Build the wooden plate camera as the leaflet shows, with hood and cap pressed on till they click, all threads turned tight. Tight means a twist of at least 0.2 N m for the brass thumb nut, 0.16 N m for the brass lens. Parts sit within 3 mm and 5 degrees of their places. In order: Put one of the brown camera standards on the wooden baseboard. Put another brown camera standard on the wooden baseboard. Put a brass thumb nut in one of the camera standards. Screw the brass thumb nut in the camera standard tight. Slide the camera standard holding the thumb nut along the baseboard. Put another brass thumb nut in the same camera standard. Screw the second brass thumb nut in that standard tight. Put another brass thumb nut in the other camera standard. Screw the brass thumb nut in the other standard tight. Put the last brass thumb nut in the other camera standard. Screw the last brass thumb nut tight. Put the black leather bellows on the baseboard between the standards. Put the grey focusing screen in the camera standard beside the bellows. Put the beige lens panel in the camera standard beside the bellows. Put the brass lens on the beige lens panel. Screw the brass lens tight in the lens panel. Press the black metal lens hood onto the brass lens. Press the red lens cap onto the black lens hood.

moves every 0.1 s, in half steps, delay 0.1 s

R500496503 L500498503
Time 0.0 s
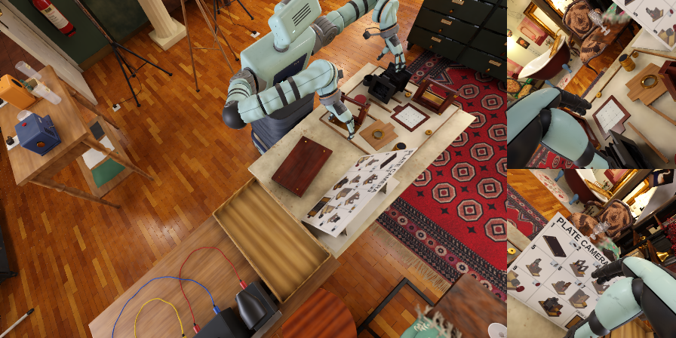C563 R538674362500600500558500418081t513490603i518589604m503590605e453644365 L602699450500600500442500581081t513510603i518411604m503410605e607677538

B500504501
B499514503
B497527506
B495539509
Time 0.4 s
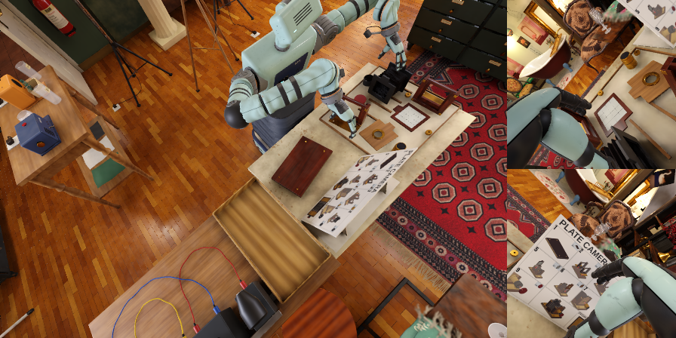C563 R541674364500600501558501419081t513490603i518589604m503590605e455644367 L605698453500600501441500581081t513510603i518411604m503410605e609677541

B493549512
B491557514
B491560515
B491560515
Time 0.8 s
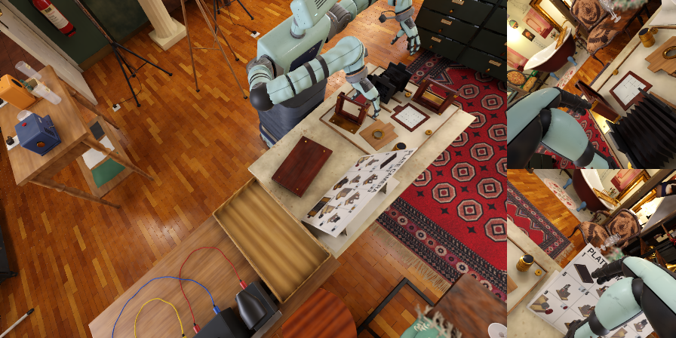C563 R563674383500600500561500421081t513490603i518589604m503590605e474644381 L624699474500600500438500579081t513510603i518411604m503410605e622678560

B491557515
B492550513
R494498498 B494540510
B496529507
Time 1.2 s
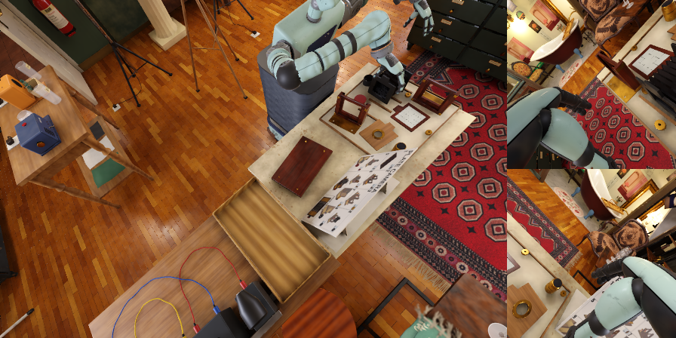C563 R585673405499600500565500424081t513490603i518589604m503590605e497644398 L642699498499600500435500576081t513510603i518411604m503410605e637677583

B498516504
hold
hold
hold
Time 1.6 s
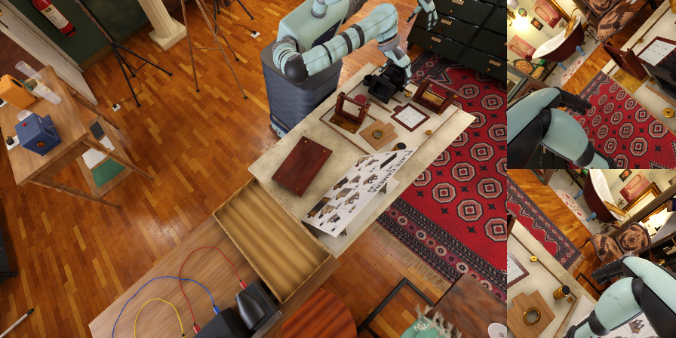C563 R590674409500600500565500424081t513490603i518589604m503590605e503644404 L646699503500600500434500576081t513510603i518411604m503410605e642676591

hold
hold
hold
R496498499 Li501500500
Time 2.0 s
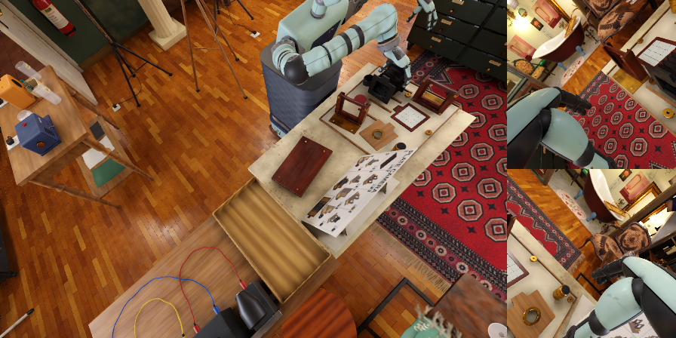C563 R590674409500600500565500424081t513490603i518589604m503590605e504644404 L646699503500600500434500576081t513510603i518411604m503410605e642678591

Lm501500500
Li502500500m502500500
hold
hold
